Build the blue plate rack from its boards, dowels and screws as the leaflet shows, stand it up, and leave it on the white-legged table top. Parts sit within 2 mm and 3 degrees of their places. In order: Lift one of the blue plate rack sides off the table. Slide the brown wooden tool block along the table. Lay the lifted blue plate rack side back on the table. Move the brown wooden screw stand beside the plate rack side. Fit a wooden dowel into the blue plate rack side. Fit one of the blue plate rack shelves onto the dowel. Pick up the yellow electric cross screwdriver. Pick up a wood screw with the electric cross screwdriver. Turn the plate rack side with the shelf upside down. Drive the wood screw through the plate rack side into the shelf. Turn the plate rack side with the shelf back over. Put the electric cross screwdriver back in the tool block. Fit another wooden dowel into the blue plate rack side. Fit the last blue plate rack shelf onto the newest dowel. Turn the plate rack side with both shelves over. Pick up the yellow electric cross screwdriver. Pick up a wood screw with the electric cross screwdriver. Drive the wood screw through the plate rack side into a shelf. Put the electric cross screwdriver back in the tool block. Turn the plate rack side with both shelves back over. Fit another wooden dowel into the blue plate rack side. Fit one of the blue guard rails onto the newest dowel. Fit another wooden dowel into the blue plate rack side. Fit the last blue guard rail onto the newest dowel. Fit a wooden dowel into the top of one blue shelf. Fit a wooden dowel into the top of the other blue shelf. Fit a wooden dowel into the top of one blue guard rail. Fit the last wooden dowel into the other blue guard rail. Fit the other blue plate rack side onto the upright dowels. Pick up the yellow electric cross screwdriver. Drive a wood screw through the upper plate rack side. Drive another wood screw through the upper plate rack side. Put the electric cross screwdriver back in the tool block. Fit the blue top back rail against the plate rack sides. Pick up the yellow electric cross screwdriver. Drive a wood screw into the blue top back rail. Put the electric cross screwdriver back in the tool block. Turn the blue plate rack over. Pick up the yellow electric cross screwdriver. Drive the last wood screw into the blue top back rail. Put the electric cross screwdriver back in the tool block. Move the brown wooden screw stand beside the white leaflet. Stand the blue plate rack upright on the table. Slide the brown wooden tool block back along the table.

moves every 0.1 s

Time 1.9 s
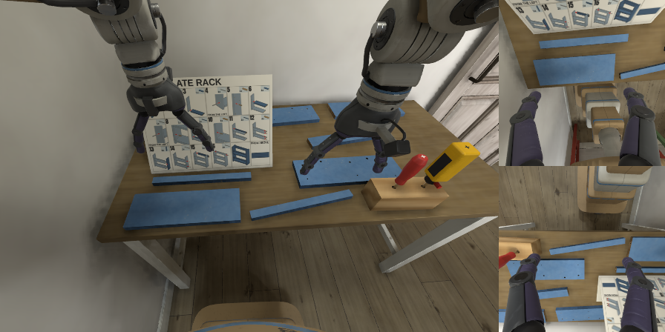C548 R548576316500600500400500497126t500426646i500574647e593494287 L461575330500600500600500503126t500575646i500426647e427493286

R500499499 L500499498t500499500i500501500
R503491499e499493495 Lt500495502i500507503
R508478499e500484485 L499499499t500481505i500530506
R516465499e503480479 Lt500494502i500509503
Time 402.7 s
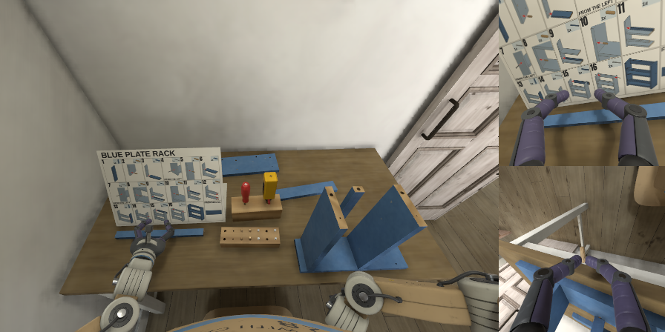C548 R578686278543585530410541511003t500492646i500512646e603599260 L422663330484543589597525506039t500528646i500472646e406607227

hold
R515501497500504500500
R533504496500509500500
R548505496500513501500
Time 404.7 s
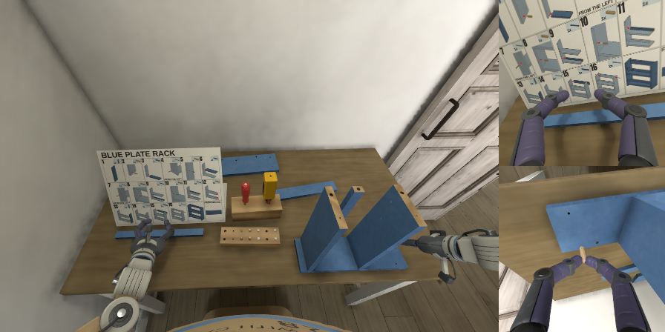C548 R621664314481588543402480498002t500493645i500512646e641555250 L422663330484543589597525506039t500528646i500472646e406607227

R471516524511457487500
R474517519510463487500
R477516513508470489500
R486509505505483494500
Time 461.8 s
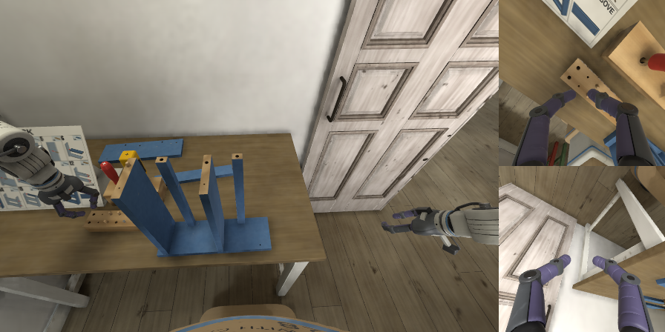C548 R613647324482586548413509451034t500474646i500525646e642553248 L376643330498600504569499572018t500517646i500483647e380543281

L524518490496502497500
L510506495
L502500498
hold
hold
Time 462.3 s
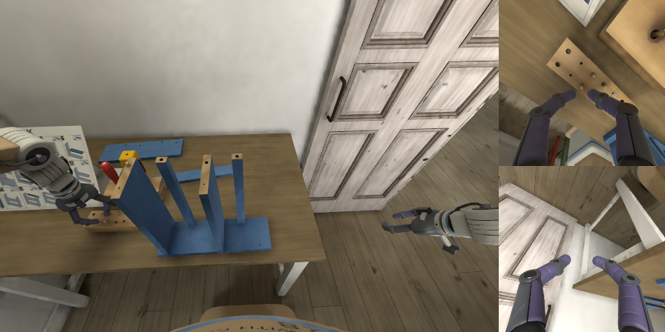C548 R613647324482586548413509451034t500474646i500525646e642553248 L382648328500600500570500571018t500517646i500483647e381546283

hold
hold
L500498499
hold
L500498499
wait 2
L500506499
L500512499500500501500
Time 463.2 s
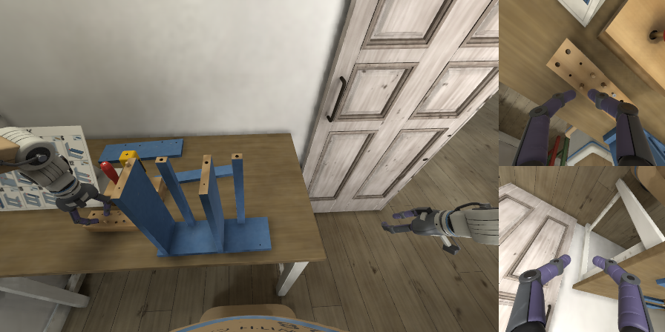C548 R613647324482586548413509451034t500474646i500525646e642553248 L382648328500600500570500571018t500517646i500483647e382546283

L500513499
L500510499
L500507499
L500505499
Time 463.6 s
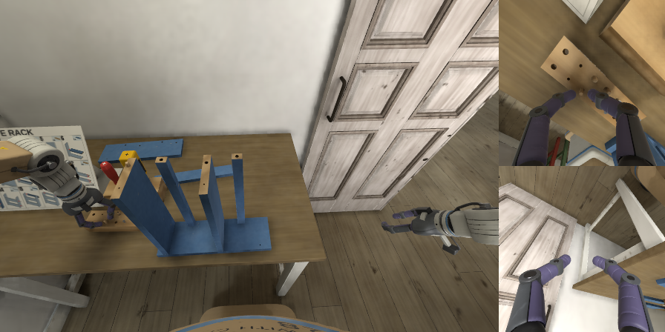C548 R613647324482586548413509451034t500474646i500525646e642553248 L382654328500600500570501571018t500517646i500483647e384550284

L500503499
hold
hold
Lt500496500i500505500
hold
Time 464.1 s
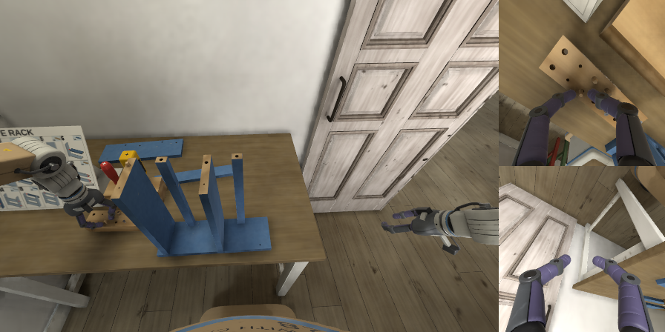C548 R613647324482586548413509451034t500474646i500525646e642553248 L382655328499600500570501571017t500516646i500483647e384550284

Lt500495500i500505500
Lt500496500i500505500
Lt500496500i500505500
Lt500496500i500501500
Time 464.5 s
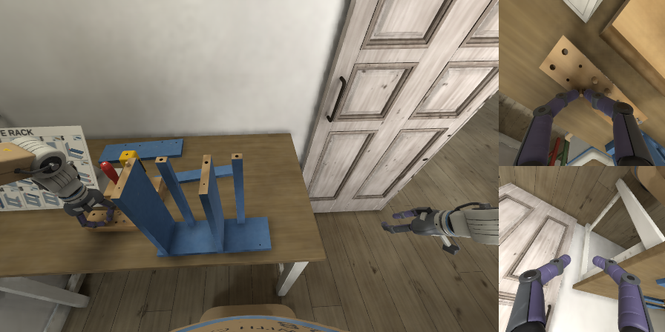C548 R613647324482586548413509451034t500474646i500525646e642553248 L382655328499600500570501571007t500511646i500488647e384550284

Lt500499500i500502499
Lt500495498i500509496
Lt500491495i500518492
L499500498t500488494i500522490
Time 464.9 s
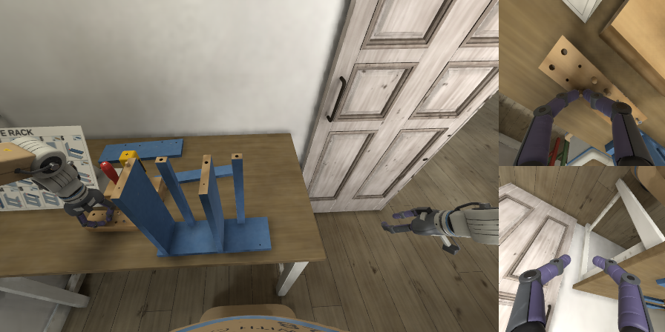C548 R613647324482586548413509451034t500474646i500525646e642553248 L382655328499600500570500571003t500509645i500489646e384550284

Lt500488494i500520490
L499499498i500519491
hold
hold
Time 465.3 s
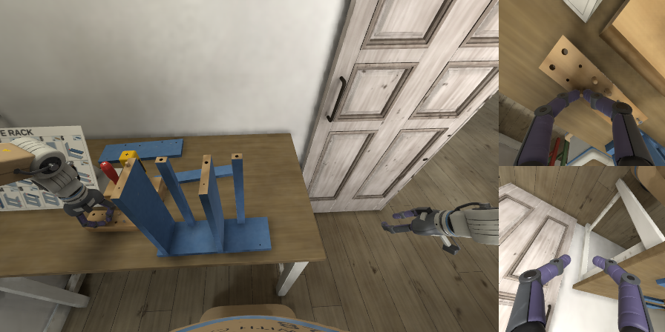C548 R613647324482586548413509451034t500474646i500525646e642553248 L382655328500600500570500571002t500509645i500490646e384550284

hold
hold
hold
hold
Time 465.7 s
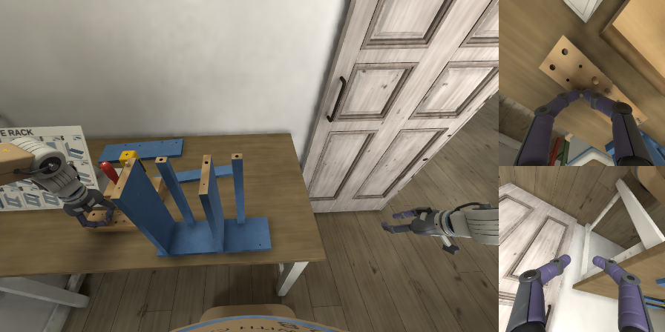C548 R613647324482586548413509451034t500474646i500525646e642553248 L382655328499600500570500571002t500509645i500490646e384550284

hold
hold
hold
hold
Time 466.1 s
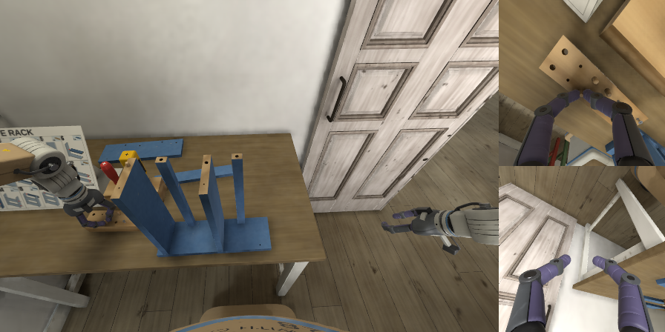C548 R613647324482586548413509451034t500474646i500525646e642553248 L382655328499600500570500571002t500509645i500490646e384550284

hold
L499497498
L500496499
L500495499
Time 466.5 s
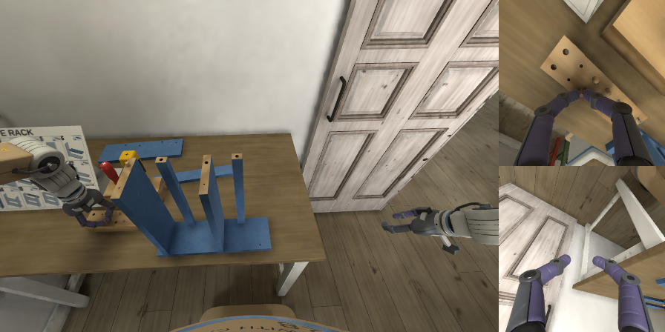C548 R613647324482586548413509451034t500474646i500525646e642553248 L382655328499600500570500571002t500509645i500490646e384550284

L500494499
L500493498
L500492498
L500491499
